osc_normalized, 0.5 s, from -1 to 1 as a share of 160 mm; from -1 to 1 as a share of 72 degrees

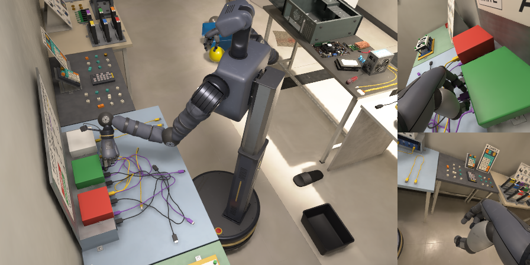R 367 -398 294, -9 18 -98, 90 43 0, 16, tips 15 25 125, 15 69 126, 7 43 74, -10 40 66, -22 39 60. L 432 505 132, 10 23 -97, 81 -58 -6, 7, tips 12 -34 123, 16 -67 125, 6 -45 63, -10 -43 56, -22 -41 51. Base. Camera -359 1141 1423, 30 -60 -74, -87 -49 5

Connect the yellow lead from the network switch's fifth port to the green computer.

[0.000, 0.000, 0.000, 0.000, 0.000, 0.000, 0.68, 0.000, 0.000, 0.000, 0.000, 0.000, 0.000, 0.000, 0.000, 0.000, 0.000, 0.000, 0.000, 0.000, 0.000, 0.000, -0.098, -0.124, 0.145, 0.000, -0.001, -0.105, 0.71, 0.015, 0.024, 0.009, -0.002, 0.009, 0.000, 0.000, -0.003, 0.039, 0.001, 0.010, 0.037, 0.001, 0.011, 0.030, 0.000, 0.000, 0.000]
